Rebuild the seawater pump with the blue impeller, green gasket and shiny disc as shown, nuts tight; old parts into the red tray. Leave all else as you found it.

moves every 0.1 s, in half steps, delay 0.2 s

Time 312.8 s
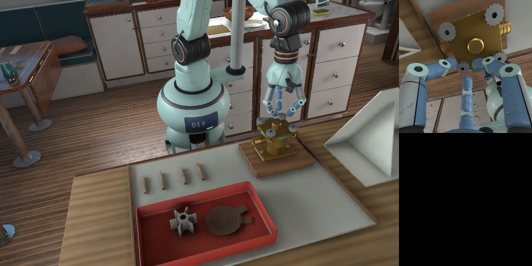C534 R549608431500600500416500554030t500476646i519511645m482514646e504506493

R491500487500398500500i501501500
R493500488500392500500i501501500m499500500
R494500489500392500500
R494502489500392500500
R494502489499390498500
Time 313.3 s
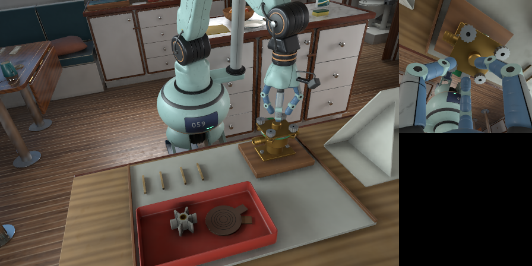C534 R546608427499600500405500469035t500475646i522513646m479513646e504507491

R494500489499392498500
R492498490500392500500
R492500490500392500500
R494500489500392500500
R494500489500392500500
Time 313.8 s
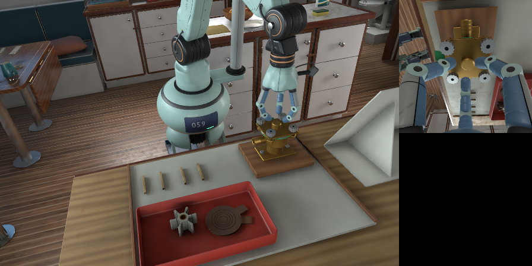C534 R544608425500600500477500403035t500474646i522513646m478513646e503507490

R494500489500394500500
R494500489500394500500
R494500489500394500500
R494500489500390500500
R494500489500392500500
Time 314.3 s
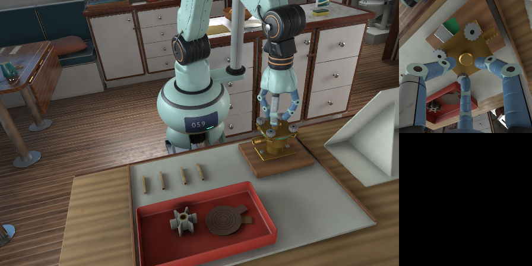C534 R543608422500600500569500428035t500474646i522513646m478513646e503508489

R494502489500394500500
R492502490500390500500
R492500490500390500500
R494498489500392500500
R493500488499394498500
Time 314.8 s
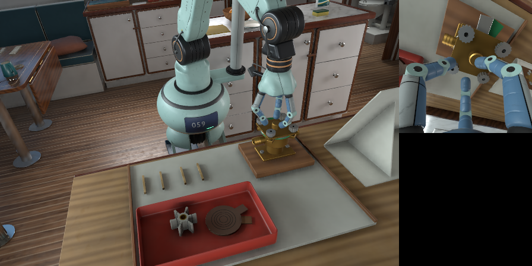C534 R541608419499600500598501522035t500474646i522513646m478513646e503509487

R493500488499392498500
R492500486500402500500
R490500485500414500500
R490500485500440500500
R493500488500466500500
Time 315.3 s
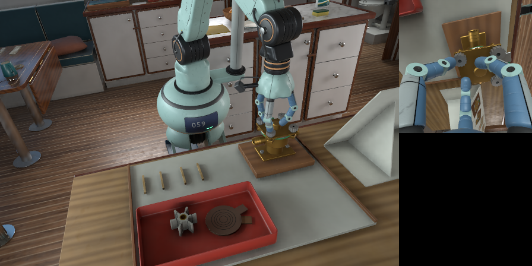C534 R539608416500600500538500592035t500474646i522513646m478513646e503510485

R496500493500484500500
R498500496
hold
hold
R503506501
R503512501497500499500
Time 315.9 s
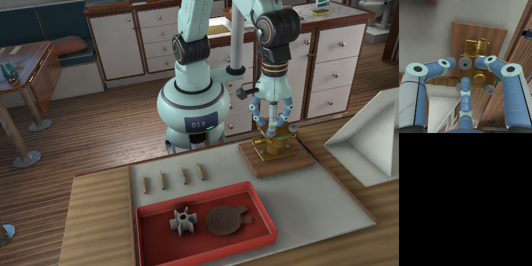C534 R538608413500600501516500599035t500474646i522513646m478513646e503511484

R502518499
R502522499
R502520499
R500514500
hold
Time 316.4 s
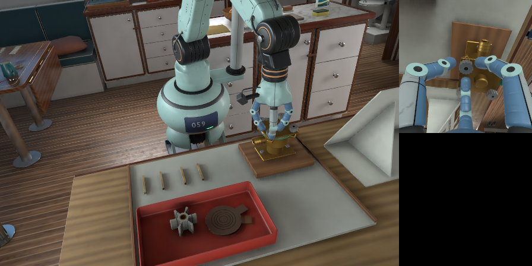C534 R538612413500600499516501599035t500474646i522513646m478513646e504511483

R500502500
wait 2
R500500500500502500500t500511500i490494500m510494500
hold
R500500500500504500500t500509500i493496500m507495500
R500500500500506500500t500502499i495497498m504497498
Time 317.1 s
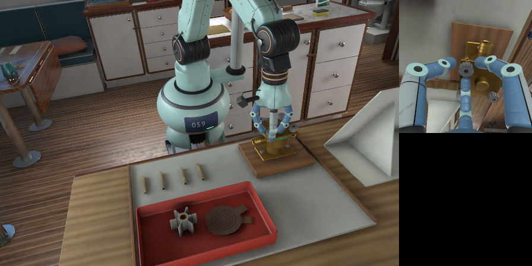C534 R538614413500600499516501599032t500476646i521512647m479512646e504512482

R500500500500512500500t500506496i490494494m508495495
R500500500500520500500t500510494i486492491m513492492
R500500500500542500500i486493492m512493493
R500500500500566500500t500509496
R500498500500588500500i486495493
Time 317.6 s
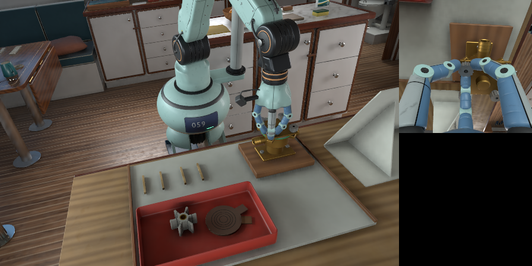C534 R538614413500600499526501597019t500483646i516508647m486509646e504512482

R500498500502602499500m510492493
R502498499502608499500i486496493
R502498499500608500500
R502498499500608500500
R502498499500608500500
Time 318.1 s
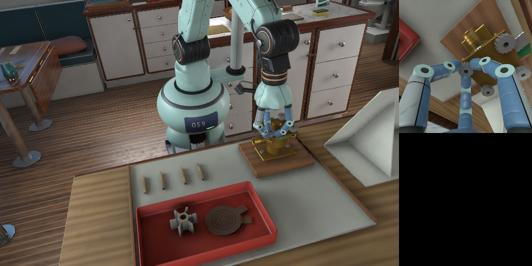C534 R538614413500600500588500547018t500483646i516507646m486509646e504512482

R502498499500608500500
R502498499500608500500
R502498499500606500500
R502498499499608498500
R502498499499608498500i486497494m510492495
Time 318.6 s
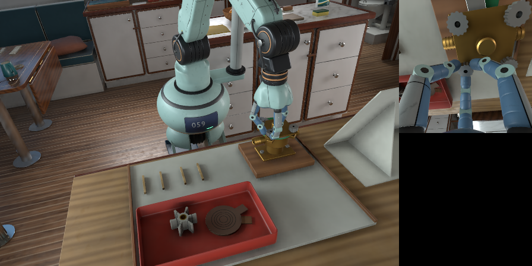C534 R538614413499600500587500450018t500483646i516507646m486509645e504512482

R502498499500610500500
R501498497500608500500
R501498497500608500500
R501498497499608498500
R501498497499610498500
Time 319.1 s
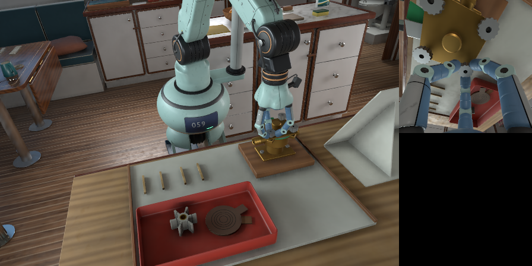C534 R538614414499600500503500400018t500483646i515507646m485508646e504512482

R500498500500608500500
R500498500500608500500i486499494m511491493
R500498500500610500500
R500498500500610500500
R500498500500608500500i485501494m508486493
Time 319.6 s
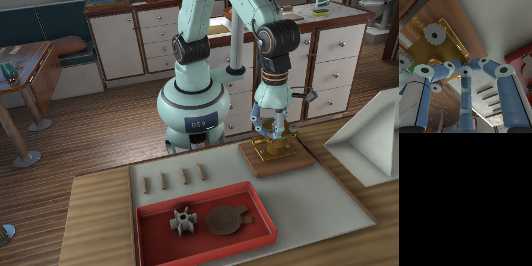C534 R538614413500600500417499444018t500483646i516506646m486510646e504512482

R500498500500608500500t500510495i486499494m505483494
R501498502500594500500i488500495m504480494
R502498504500576500500i487503495m504480493
R501498502500546500500
R500500500500518500500i484506495
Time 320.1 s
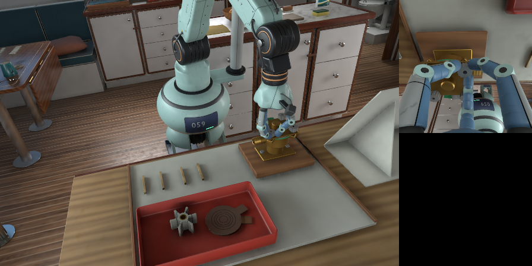C534 R538614413500600500407500537018t500483646i515504645m488513646e504512482

Ri487501495
hold
Rt500508496i492499496m506489495
Rt500503499i497499499m501495499
Rt500499500i501500500m499500500
Rt500497500i503502500m497501500
R503498501t500495500i504503500m495501500
R503486501t500493500i507504500m492500500
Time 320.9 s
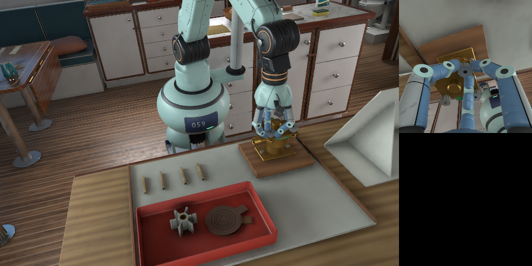C534 R538614413500600499417500556020t500482646i514510646m488515646e504512482

R503476501500498500500i506502501m491499501
R508476502500494500500m494498501
R514482504500486500500
R514490504500460500500i501500500
R513496502500434500500
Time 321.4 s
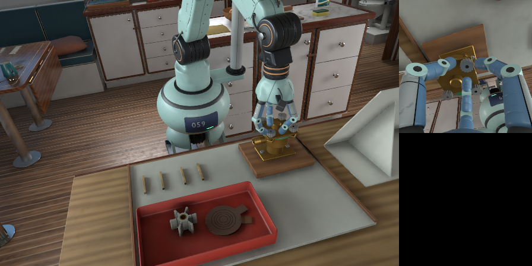C534 R539610413500600499416500554035t500474646i521513646m479514646e504511484

R513500502500414500500
R511500503500398500500
R511500503500392500500
R508500502500390500500
R508500502500390500500
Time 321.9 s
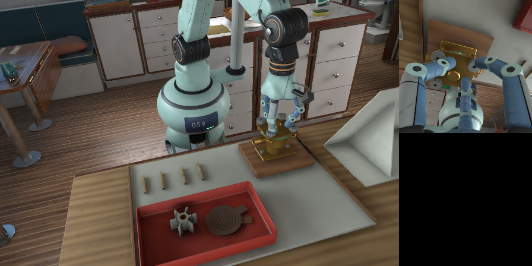C534 R543608414500600499400500493036t500474646i522513646m478513647e505511484

R507500501500392500500
R507500501500390500500
R508500502500390500500
R508500502500390500500
R508500502500392500500
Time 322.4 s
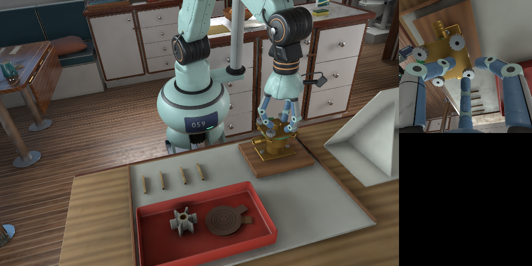C534 R545608415500600499455499411036t500474646i522513646m478513647e506511484

R508502502500390500500
R508500502500390500500
R508500502500390500500
R508500502500390500500
R510500501500392500500
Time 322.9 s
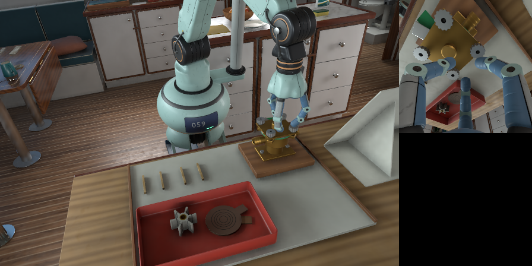C534 R547608415500600499553500415036t500474646i522513646m478513647e506512484

R510500501500390500500
R508500502500390500500
R508500502498390501500
R508500502498392501500
R508500502500390500500
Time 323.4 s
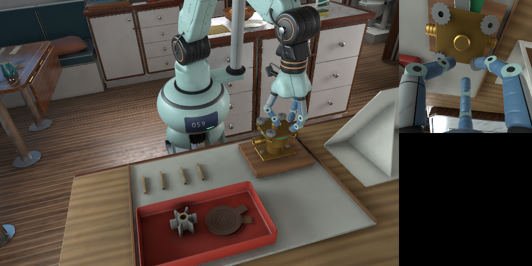C534 R549608416500600500600500502036t500474646i522513646m478513647e508512483

R508500502500392500500
R510500501500392500500
R511500503500400500500
R512500505500410500500
R513500502500436500500
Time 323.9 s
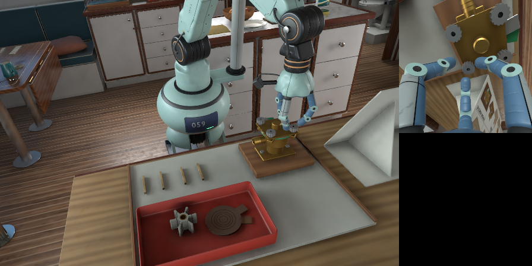C534 R552608416500600500552501586036t500474646i522513646m478513647e509513483

R513500502500462500500
R507500501499482498500
hold
hold
hold
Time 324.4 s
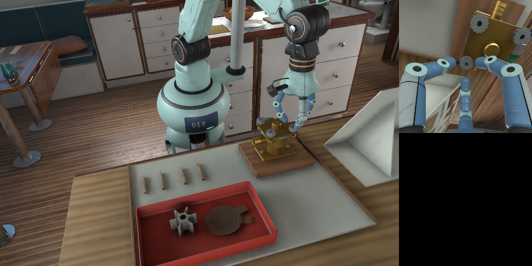C534 R555608417500600500501500600036t500474646i522513646m478513647e510513483

R498506501
R498512501503500501500
R498518501
R498520501
R498518501
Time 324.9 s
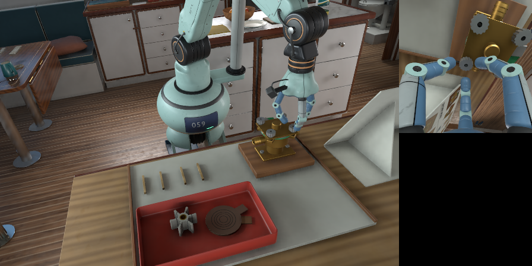C534 R554610417500600500501500600036t500474646i522513646m478513647e510513483

R498514501
hold
hold
R500502500i502501501
Ri503501501
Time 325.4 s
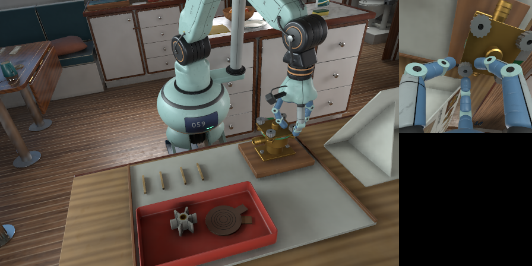C534 R554614417500600501501499600035t500474646i520512646m478513647e510514482

Rt500505500i497498501m505497500
R500502500500502500500t500511501i491495501m510494500
Rt500511501m510494500
R500500500500504500500t500501500i497498499m503498499
R500498500500506500500t500503497i494496496m507496496
R500500500500512500500t500507495i489493493m512493493
R500500500498522501500t500510495i486492492m514492492
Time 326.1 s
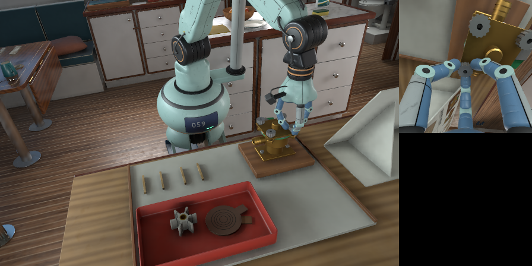C534 R554614417500600501504499600021t500481647i516509647m484510647e511514482

R500498500498544501500i487493493
R500498500500566500500m512491493
R499498498500586500500
R499498498500602500500
R499498498500606500500
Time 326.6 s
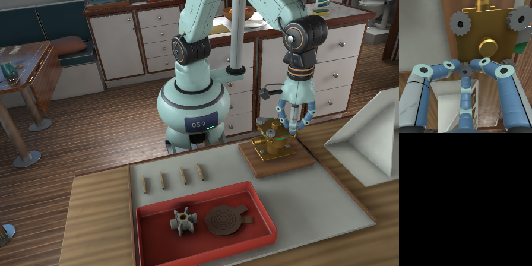C534 R554614418500600500535500594018t500483646i515508646m486510646e511514482

R499498498500610500500
R499498498500610500500
R499498498500608500500
R499498498501610502500
R499498498501610502500
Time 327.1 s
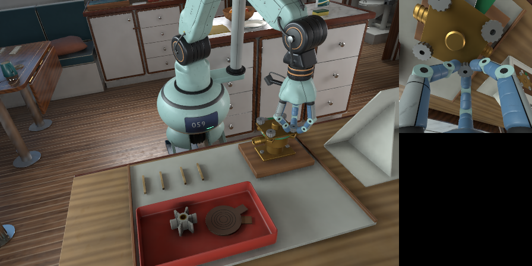C534 R554614418500600500599500512018t500483645i515508646m486510646e511514482

R497498499500610500500
R497498499500610500500
R497498499500608500500
R498498501500606500500i486494493m510490493
R498498501500610500500
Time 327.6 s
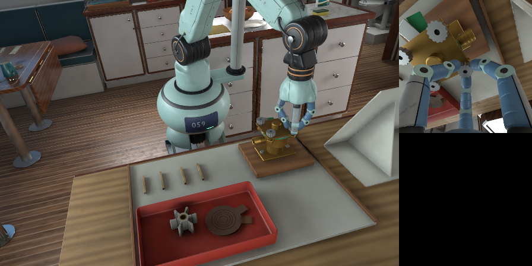C534 R554614417500600500562500422018t500483646i515508646m486510646e511514482

R498498501501610502500
R498496501501608502500
R498496501500608500500
R498498501500608500500
R500498500500608500500
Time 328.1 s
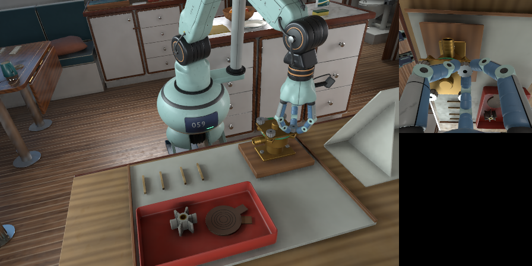C534 R554614417500600500466500406018t500482646i515508646m486509646e511514482

R500496500500610500500i485497493m509489494
R500496500500610500500
R500498500501610502500i483500493m508487494
R498498501501606502500
R498498501500598500500i484505494m507484494
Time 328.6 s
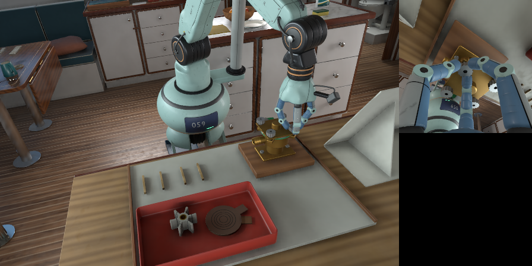C534 R554614417500600500402500479018t500483645i516503645m487511646e510514482

R499498503500580500500i483507494m506482493
R499498503501546502500
R500498504501518502500
Ri489501495
hold
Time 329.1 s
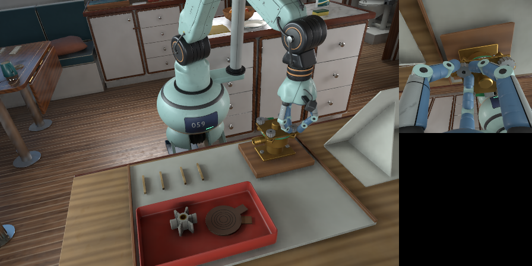C534 R554614417500600500411500545017t500482646i511508645m489513646e510514482

Rt500507497i493499497m506488495
Rt500502499i497500499m501495499
Rt500499500i501501500m499500500
R504500503t500497500i502502500m496501500
R502498504t500495500i503503500m494502500
R501488502t500493500i507505500m491501500
R497478504t500496501i508505501m491499501
R492476507500494500500i506503501m494498501
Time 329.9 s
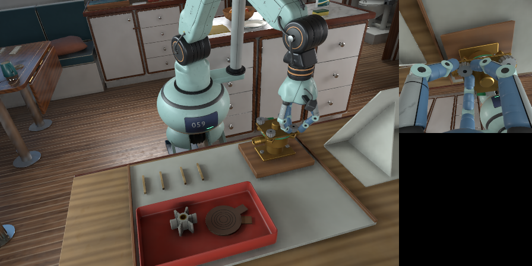C534 R554613417500600500411499546024t500479646i516509645m487515646e511514482

R484482509500484500500m497498501
R482490510500462500500
R482494510500436500500m499499500
R484498509500416500500
R486500508499402498500
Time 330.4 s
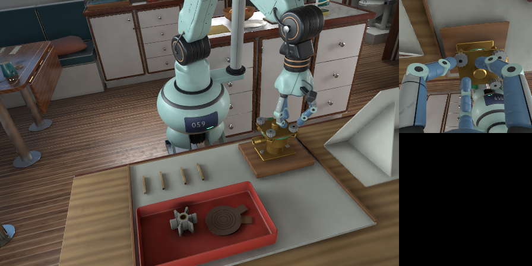C534 R552609419500600500405500532035t500475647i522513646m478514647e508512485

R488500507499396498500
R488500507500394500500
R490500508500396500500
R490500508500394500500
R489500506500396500500
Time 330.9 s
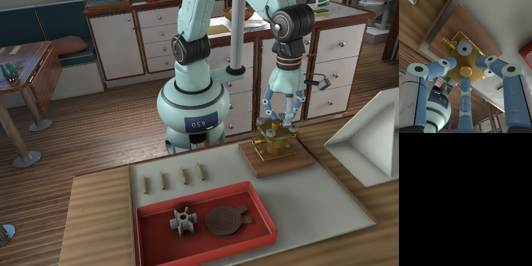C534 R548608421500600500416500446035t500475647i522513646m478513647e506509487

R489500506500396500500
R489500506500394500500
R489500506500396500500
R489500506500396500500
R489500506500394500500
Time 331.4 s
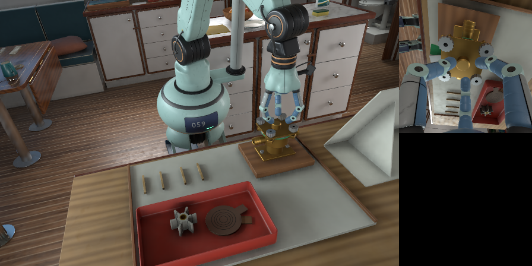C534 R545608423500600500499500400035t500475647i522513646m478513647e504508489

R489500506500396500500
R489500506500396500500
R490500508500394500500
R490500508500394500500
R489500506500396500500
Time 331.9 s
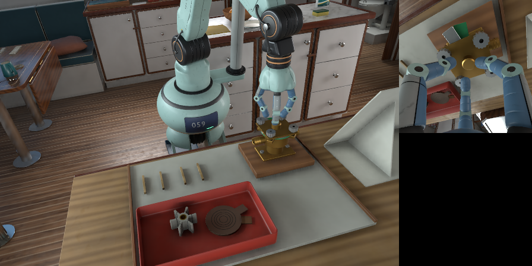C534 R542608425500600500576500436035t500475647i522513646m478513647e502507491

R489498506500394500500
R489498506500394500500
R490500508500394500500
R489502509500396500500
R488500507499396498500
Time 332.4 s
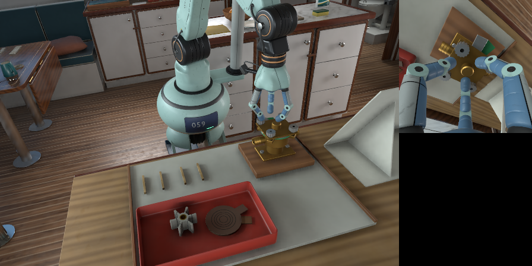C534 R539608427500600500592500539035t500475647i522513646m478513647e501506492

R486500508499404498500
R484500509500418500500
R484500509500444500500
R487500509500468500500
R492500507500486500500
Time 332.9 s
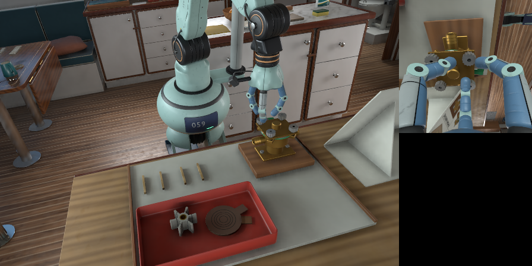C534 R536608429500600500527500596035t500475647i522513646m478513647e499504495

hold
hold
R499510498498500501500
R498522496
R499526498
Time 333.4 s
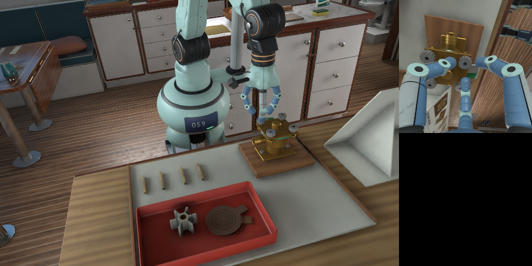C534 R534608430500600500512500599035t500475647i522513646m478513647e498504496

R500522500
R500512500
hold
hold
Rt500507500i496497500m505497500
